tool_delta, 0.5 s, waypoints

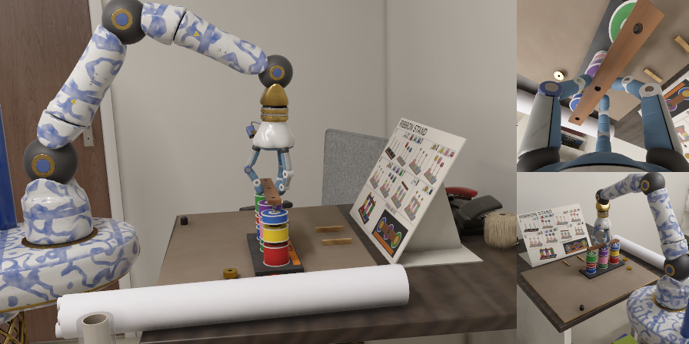R 17 286 1229, -7 100 0, 99 7 8, 30, tips 0 -27 147, 17 12 145, -17 12 145. Base. Camera 449, -1 20 98, 100 5 0

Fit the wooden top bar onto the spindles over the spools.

R500501505500500500485t500509497i498496499m503495498 B500500500
